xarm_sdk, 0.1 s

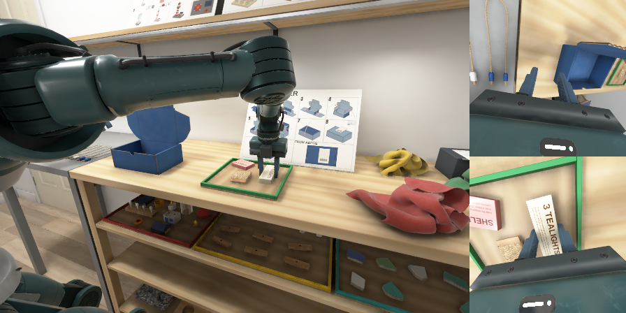R 532 -410 18, 14 1 -99, 6 -100 0, 38. L 491 282 139, 17 -37 -91, -1 -93 37, 40. Base. Camera -132 -590 321, 86 39 -34, 40 -91 -3
right.set_servo_cartesian([531.9, -409.7, 18.3, 180.0, -7.8, 3.6])
right.set_gripper_position(295)
left.set_servo_cartesian([491.2, 281.6, 139.2, 158.0, -9.4, 3.1])
left.set_gripper_position(306)
base.move(0.0, 0.0, 0.0)

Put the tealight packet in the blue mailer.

right.set_servo_cartesian([532.0, -409.7, 24.7, 180.0, -7.8, 3.6])
right.set_gripper_position(229)
left.set_servo_cartesian([491.3, 281.6, 139.1, 158.0, -9.4, 3.2])
